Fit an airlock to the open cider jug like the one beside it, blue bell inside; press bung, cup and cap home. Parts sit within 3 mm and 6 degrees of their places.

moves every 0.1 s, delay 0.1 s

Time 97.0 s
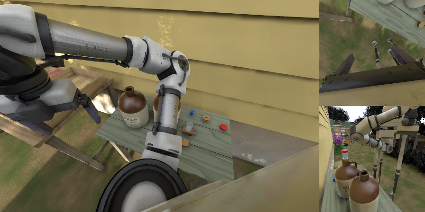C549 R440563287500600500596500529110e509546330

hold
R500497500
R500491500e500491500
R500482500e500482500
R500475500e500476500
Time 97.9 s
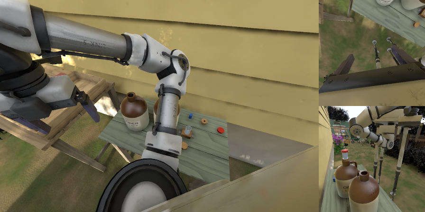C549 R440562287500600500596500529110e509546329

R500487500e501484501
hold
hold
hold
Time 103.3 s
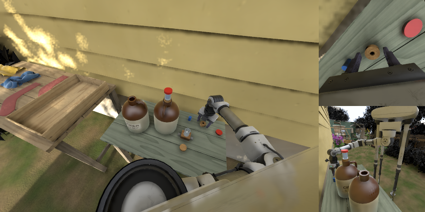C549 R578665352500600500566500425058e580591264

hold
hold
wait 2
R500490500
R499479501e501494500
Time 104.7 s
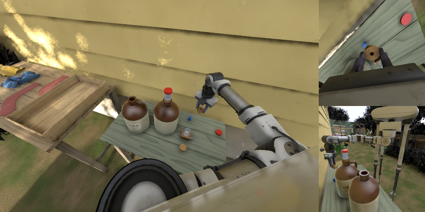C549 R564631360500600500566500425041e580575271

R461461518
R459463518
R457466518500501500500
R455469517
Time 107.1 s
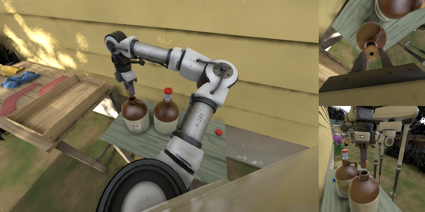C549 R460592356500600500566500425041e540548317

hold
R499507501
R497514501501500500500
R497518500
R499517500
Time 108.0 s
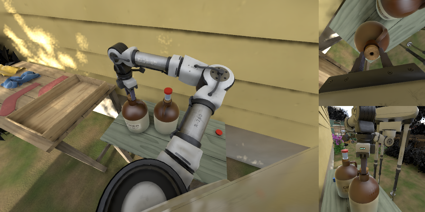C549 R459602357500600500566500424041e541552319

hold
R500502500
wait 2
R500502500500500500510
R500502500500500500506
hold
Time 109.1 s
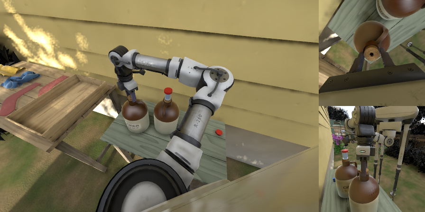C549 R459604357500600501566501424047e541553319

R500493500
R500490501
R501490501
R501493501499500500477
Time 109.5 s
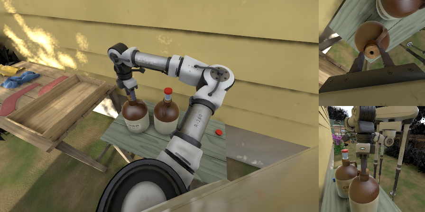C549 R459601357500600501566501424047e541551319

R500496500
hold
R500499500
hold
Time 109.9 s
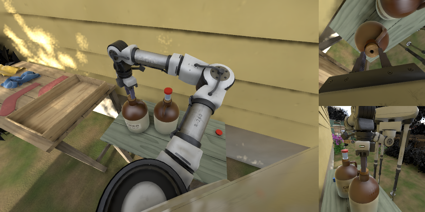C549 R459600357500600500566500425030e540551319

hold
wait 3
R500505500
R500510499
R500516499
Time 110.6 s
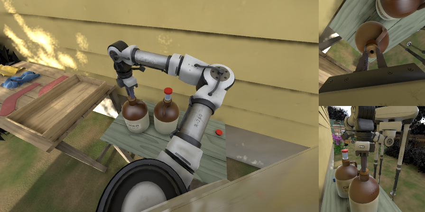C549 R459601357500600500566500424024e540551319

R500519499
R500521500
R500520499499499499500
hold
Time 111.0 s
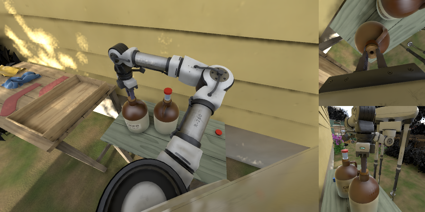C549 R459602358499600501565501424024e540553320

hold
R500512500
R501503499
R502494498
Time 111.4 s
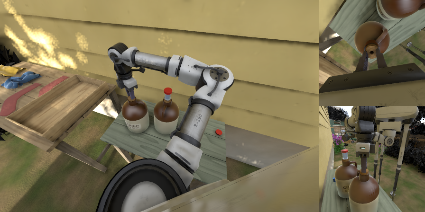C549 R459601357500600500566500425024e540552319

R507485496500498500532
R520480489500495500500
R533482482499493501500
R543487477499490501500
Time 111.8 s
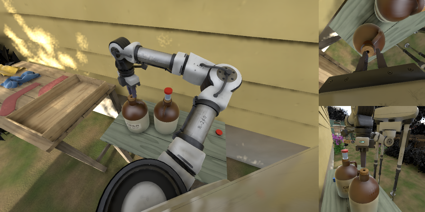C549 R464596354500600500569500428024e543550316

R548490474499487501500
R550494473499485501500
R550498474498485501500e537506457
R551504475498484500500e534502452
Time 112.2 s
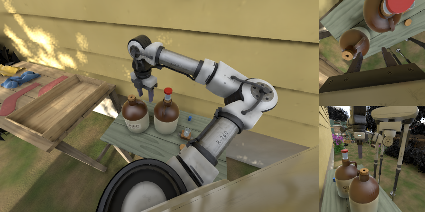C549 R484592343498600499581501442056e559553302

R551508476498483500500e531499448
R550514477498482500500e528505448
R549519479498482500500e524512452
R546526483498482500500e519510454
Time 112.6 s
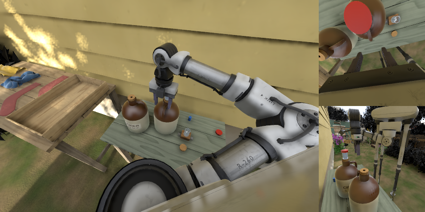C549 R504596334498600496593500463056e573554281

R544531486498483500500e516513458
R541536490498483500500e513522467
R538540493498483500500
R535544497499484500500
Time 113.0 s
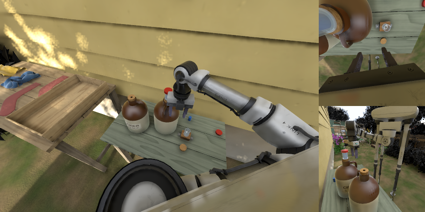C549 R522610328499600493599500487056e580561264

R533546500499485500500
R530547503499486500500
R527547505499488499500
R523542506500491499500
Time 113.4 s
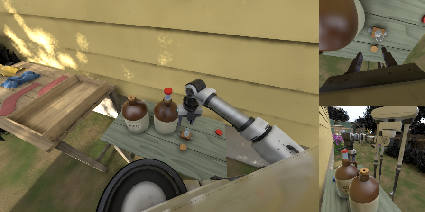C549 R536629328500600491600501507056e582574257

R519536506500494499500
R513525505
R508516504
R503507502500500500500
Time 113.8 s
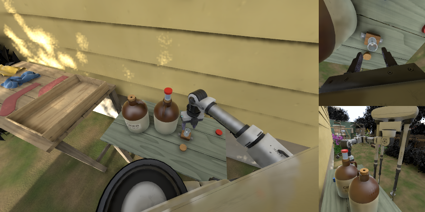C549 R543642331501600491599500514056e582581255

hold
R500500500
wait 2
R499507500
R498515500
R499520499
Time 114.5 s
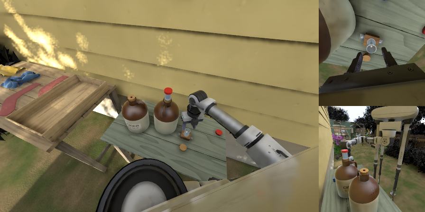C549 R544644331501600491599500514056e582582256

R500519499
R500515499501500500500
R499511499501500500476
R500506499
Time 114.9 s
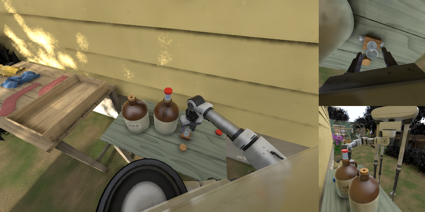C549 R543652331501600491599500514056e582585255

R500503500
hold
R500501500
hold
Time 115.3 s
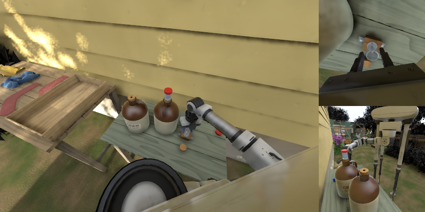C549 R543654330501600492599500514038e582586255

hold
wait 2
R500492500
R500484500e501496498
R500474499
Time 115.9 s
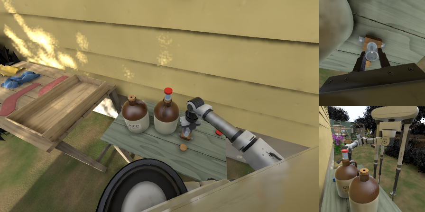C549 R543653330501600492599500514034e582586255

R498468498
R490459495
R481454492
R473451490
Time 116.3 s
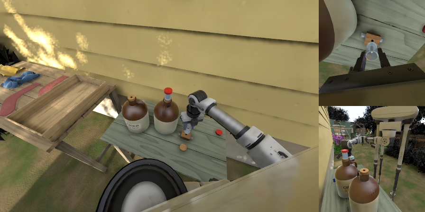C549 R542640329501600492599500514034e583580254

R468452490
R465454490499501500500
R463456492
R462457495
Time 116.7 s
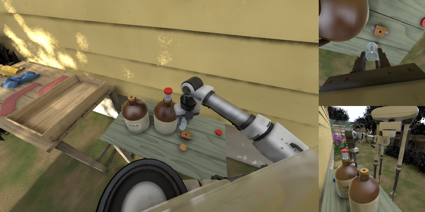C549 R529620325502600492599500514034e582569258

R460458498
R458460501
R457462505
R456465511
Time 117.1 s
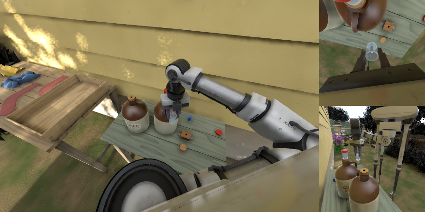C549 R512603324502600491599500514034e578558270

R455468516500501500500
R454472521e470472542
R454476526e466474541
R455481531e463479542
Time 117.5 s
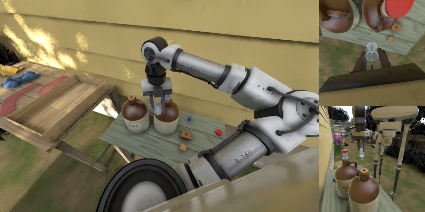C549 R493589330502600491599499513034e567546287

R455485534e461485541
R455488537e458488540
R456491537
R461493534
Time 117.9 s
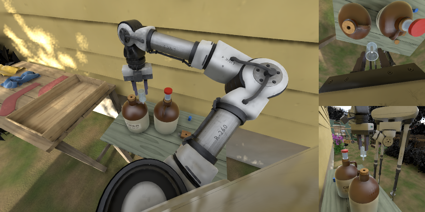C549 R475582343501600491599500513034e551539304

R467495528
R476497520
R485498513
R494499506
